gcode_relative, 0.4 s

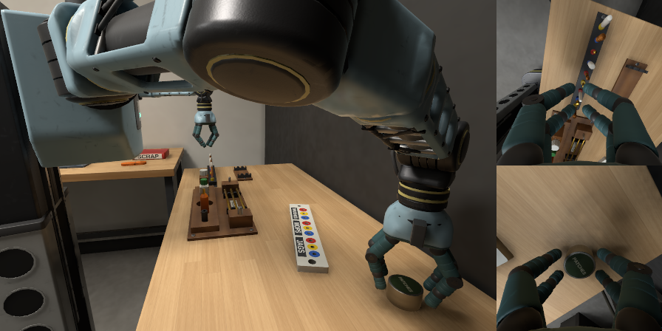R 471 -437 34, -1 0 -100, 53 -85 -1, 49, tips 18 -32 131, 19 33 131, -19 33 131, -19 -33 131. L 384 360 150, 0 0 -100, 100 0 0, 10, tips 19 13 131, 19 -13 130, -19 -13 131, -19 13 131. Base. Camera 105 -625 309, 42 87 -25, 90 -43 -1

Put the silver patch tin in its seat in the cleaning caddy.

T1 G91 G1 X0.0 Y-0.1 Z-0.6 A0.0 B0.0 C0.0 S34.7
T1 M100 (thumb) 0.0 5.9 0.1
T1 M100 (index) 0.0 -5.2 0.1
T1 M100 (middle) 0.0 -5.2 0.1
T1 M100 (ring) 0.0 5.2 0.1
T2 G91 G1 X0.0 Y0.0 Z0.0 A0.0 B0.0 C0.0 S10.1
